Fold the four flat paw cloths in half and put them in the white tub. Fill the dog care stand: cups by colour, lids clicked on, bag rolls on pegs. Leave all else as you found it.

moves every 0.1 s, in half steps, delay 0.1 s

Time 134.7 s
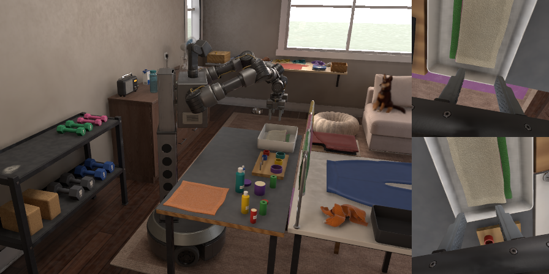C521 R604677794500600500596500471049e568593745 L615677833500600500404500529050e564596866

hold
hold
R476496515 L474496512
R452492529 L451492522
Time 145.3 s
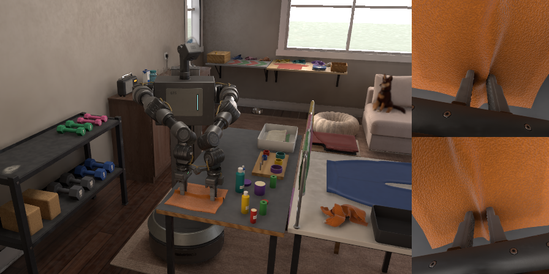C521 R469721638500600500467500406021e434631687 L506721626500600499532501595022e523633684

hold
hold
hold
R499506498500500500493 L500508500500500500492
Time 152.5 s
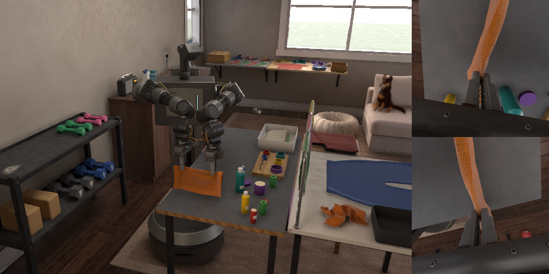C521 R468688642500600499467499406006e426606688 L505688629500600500533500594005e528609686

R487464530 L489464529e519446519
R485464531 L488464532e515450519
R489466534e473454513 L489466534e515454519
R494470535e477450517 L494470535e522452520
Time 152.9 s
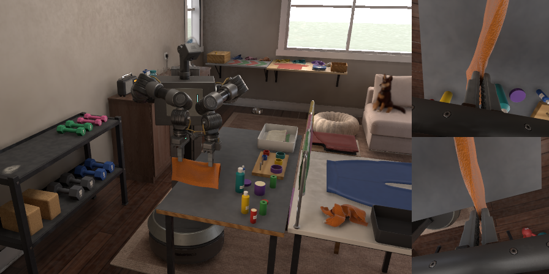C521 R465680648500600499467499406006e419599688 L502680636500600500533500594005e532600689

R498478542e478458514 L500478541e529458520
R501482547e478468510 L502482545
R502482545 L503484546
R502482545 L503482546
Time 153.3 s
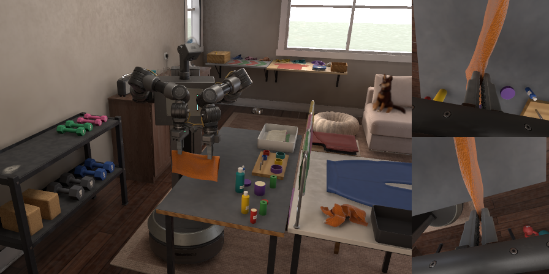C521 R465674656500600499467499406006e414592690 L501674644500600500533500595005e538593693

R502484545e485468515 L502482545e528468521
R501482547e488460520 L502480545e523460526
R501482547e488462520 L501482547e523462526
R501482547 L501482547e524470523
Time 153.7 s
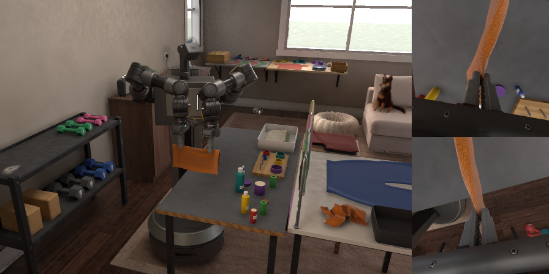C521 R465670665500600499467499406006e410586693 L502670653500600500533500594005e544587696

R501482543 L502484545
R501486536 L501488536
R501492527 L501490527
R500496513
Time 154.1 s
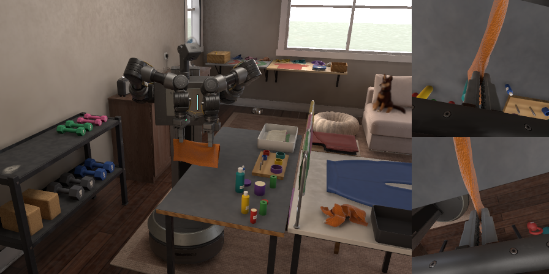C521 R465666674500600499467499406006e408582695 L502667662500600500533500595005e549583700

R500500504 L500500504
hold
hold
hold
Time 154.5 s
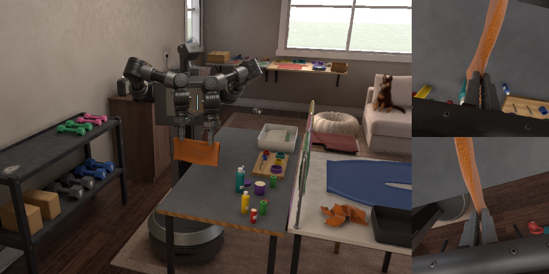C521 R465666676500600499467500406006e408581695 L502666664500600500533500595005e550582701

hold
R497502499 L497502499
hold
hold
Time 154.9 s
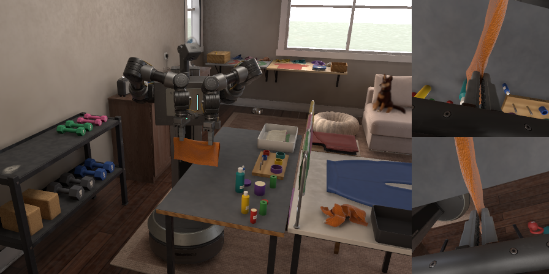C521 R465666676500600500467500406006e408582695 L502666664500600500533500595005e549582701

hold
hold
hold
hold
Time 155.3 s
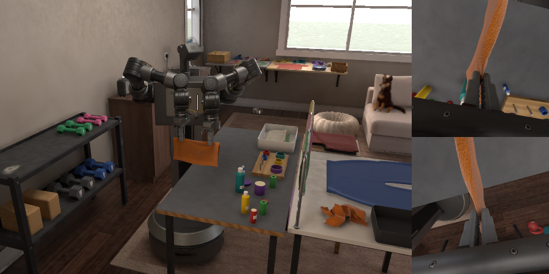C521 R465666676500600500467500406006e407582695 L502666663500600500533500594005e549582701

hold
hold
hold
hold
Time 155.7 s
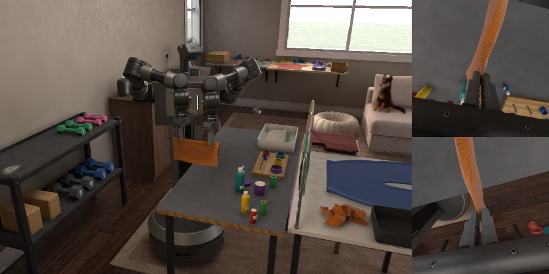C521 R465666676500600500467500406006e407582695 L502666663500600500533500594005e549582701

hold
B500500504
B500500510
L500502500 B500500519
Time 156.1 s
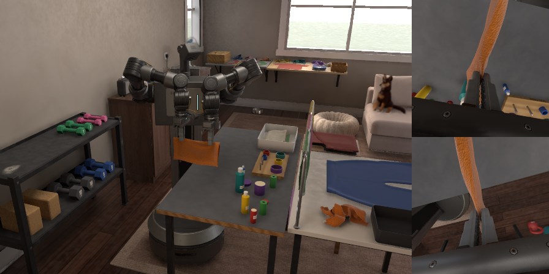C521 R465666676500600500467500405006e408582695 L502666663500600500532500595005e550582701

B500500526
R503502501 L503502501 B500500532
B500500538
R501502502 L501502502 B500500544
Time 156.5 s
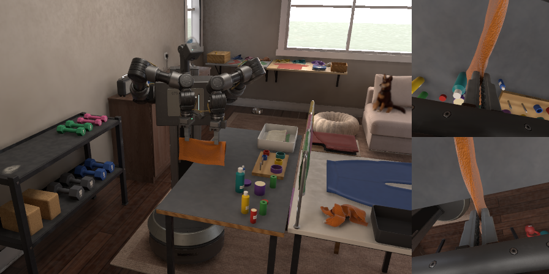C521 R474666676500600500474500403006e415582691 L511666666500600500526500597005e556582707

R501502502500498500500 L501502502 B500500550
B500500556
L503502501 B500500560
R501502502 L503502501500498500500 B500500565
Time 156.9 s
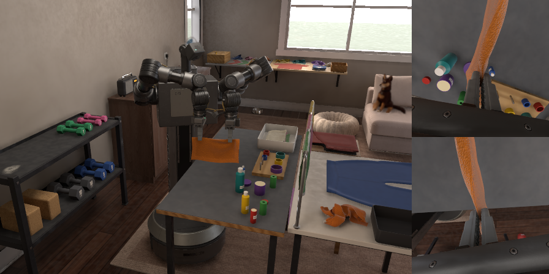C521 R491666679500600500489500401006e430582685 L529666675500600500512500599005e568582722

L501502502 B500500571
R501502502 B500500575
B500500578
B500500579
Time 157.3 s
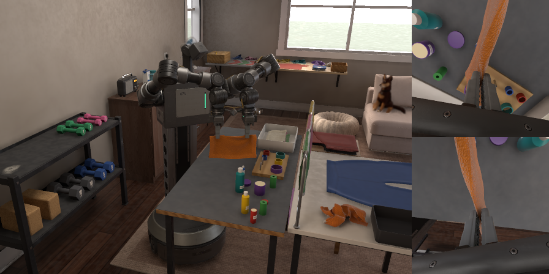C521 R514666688500600500510500400006e453582681 L552666691500600500490500600005e580582745

B500500582
B500500584
B500500586
B500500587
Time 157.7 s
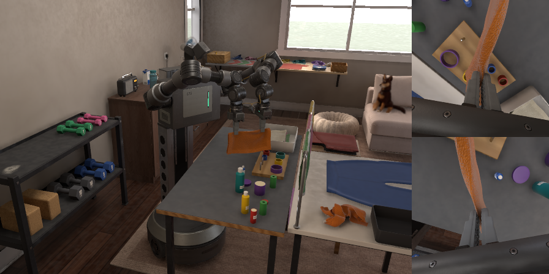C521 R538666703500600500533500406006e481582682 L574666716500600500467500594005e589582775

B500500586
B500500585
B500500584
B500500583
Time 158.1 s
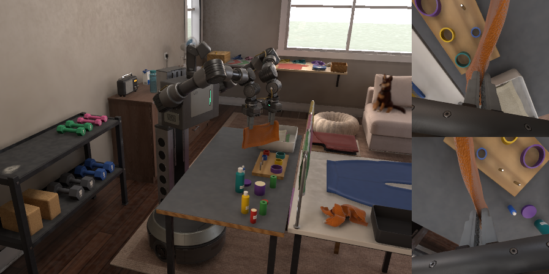C521 R559666726500600500556500417006e509582691 L590666747500600500444500583005e589582808

B500500583
B500500578
B500500576
B500500572
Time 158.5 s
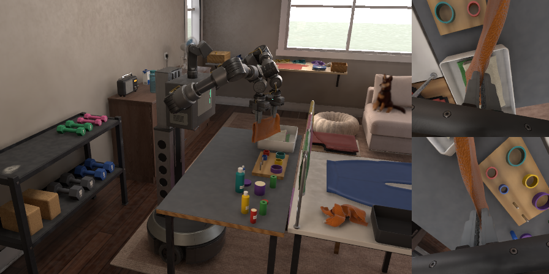C521 R572666751500600500574500433006e532582705 L598666779500600500426500567005e582582838

B500500569
B500500563
B500500559
B500500553
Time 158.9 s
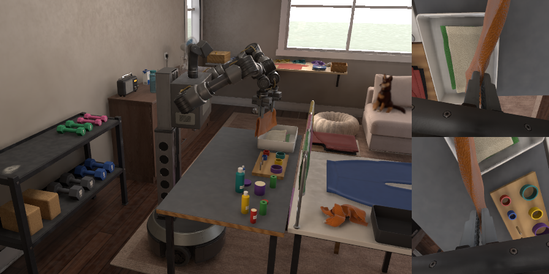C521 R579666774500600500586500450006e549582721 L598666807500600500414500550005e571582861

B500500548
B500500541
B500500535
R501502497 L501502497 B500500528
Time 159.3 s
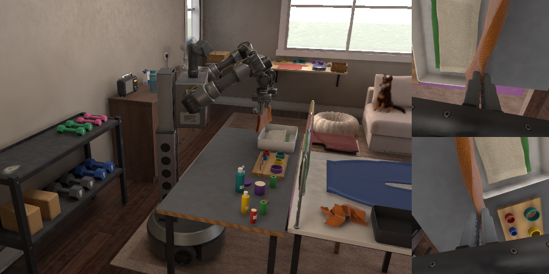C521 R580666791500600500593500463006e558582734 L595666827500600500407500537005e560582876

R500502496 B500500522
B500500515
L499502498 B500500508
L499502498
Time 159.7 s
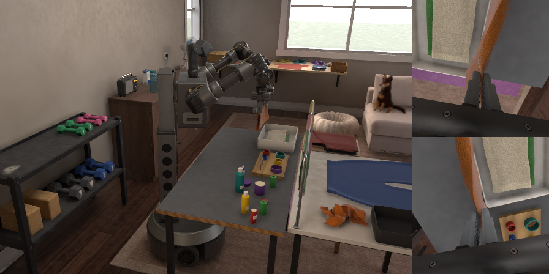C521 R580666799500600500595500469006e562582741 L592666836500600500405500531005e554582883

hold
hold
hold
hold
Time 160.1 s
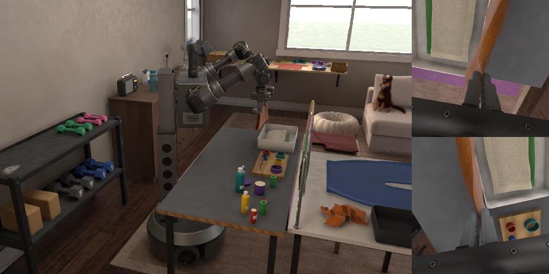C521 R580666799500600500595500470006e562582741 L592666836500600500405500530005e554583883

hold
hold
hold
hold
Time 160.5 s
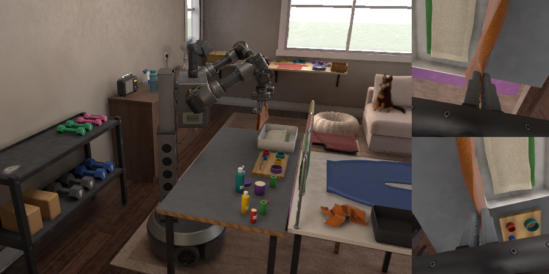C521 R580666799500600500595500470006e562582741 L592666836500600500405500530005e554583883

hold
hold
hold
hold
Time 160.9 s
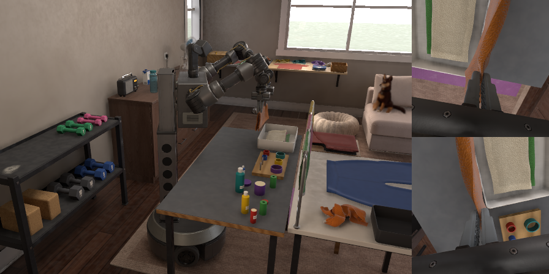C521 R580666799500600500595500470006e562582741 L592666836500600500405500530005e554583883

hold
hold
hold
hold
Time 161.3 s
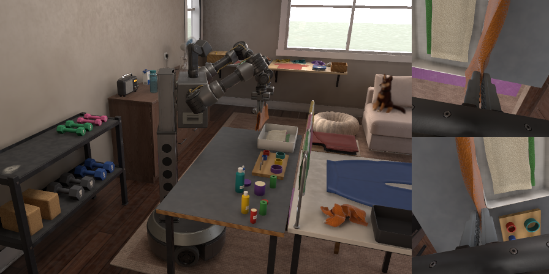C521 R580666799500600500595500470006e562582741 L592666836500600500405500530005e554583883

hold
hold
hold
hold
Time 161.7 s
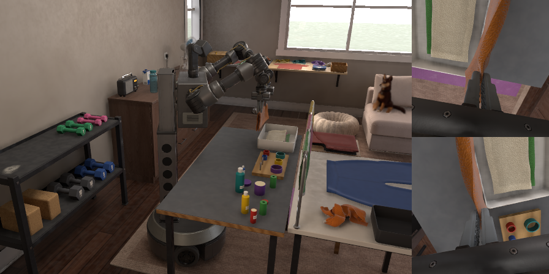C521 R580666799500600500595500470006e562582741 L592666836500600500405500530005e554583883

hold
hold
hold
R506506499 L504506500
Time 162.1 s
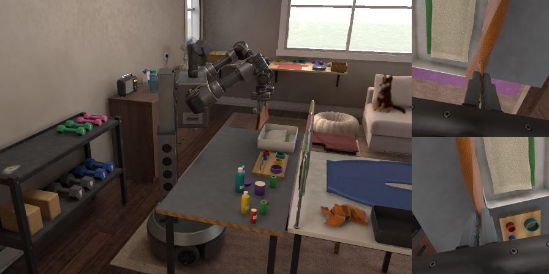C521 R580666799500600500595500470006e562582741 L592666836500600500405500530005e554583883

R513510500 L512510500
R523514501500498500500 L522514502500498500500
R528516501 L526514502
R530516500500498500500 L527516503500496500500
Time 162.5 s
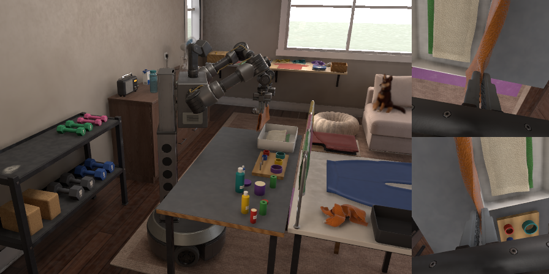C521 R583667799500600500596500470006e563583742 L595667836500600500405500530005e555584882

R530516500500498500500 L526518502
R525520500 L522520502
R520526498500498500500 L517524502
R511532499 L510532501499498498500
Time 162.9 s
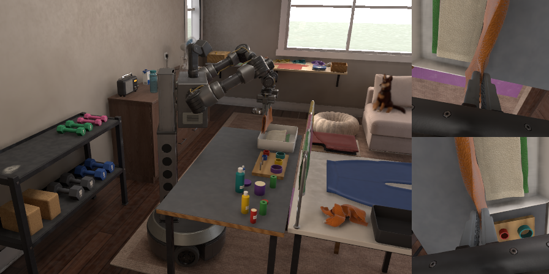C521 R589671800500600500596500471006e564586744 L600671836500600500404500528005e557587879

R504538500 L504540500
R498542501 L500542500
R497544499 L498544501
R499544498 L500542500
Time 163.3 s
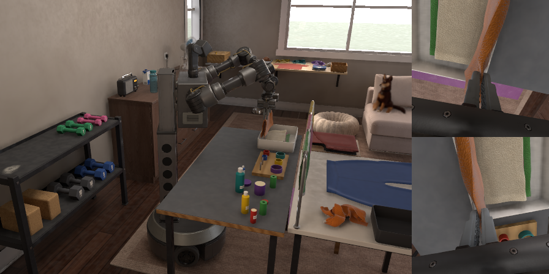C521 R590679800500600500596500472006e567591744 L601679836500600500404500528005e560591880

R500542500 L500542500
R500534500 L500534500
R500526500e500502504 L498526501
R499514498 L498514501
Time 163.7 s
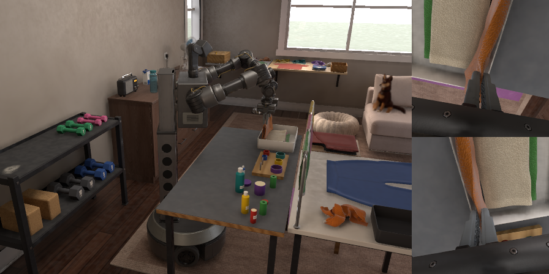C521 R590686800500600500596500472006e569596745 L601686836500600500404500528005e562596880

hold
hold
hold
R500502500
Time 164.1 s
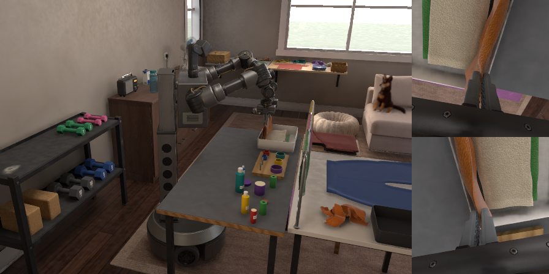C521 R590687799500600500596500472006e569596745 L601687837500600500404500528005e562597881

hold
hold
R498502501 L501502502
hold
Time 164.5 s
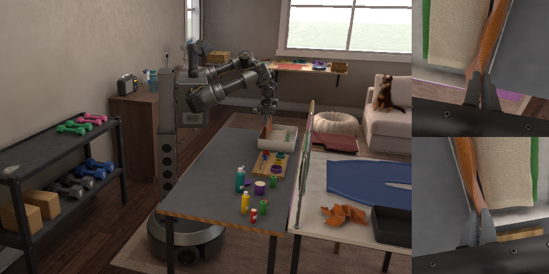C521 R590687800500600500596500472006e569596745 L601687837500600500404500528005e562597881

hold
hold
R500502500
hold
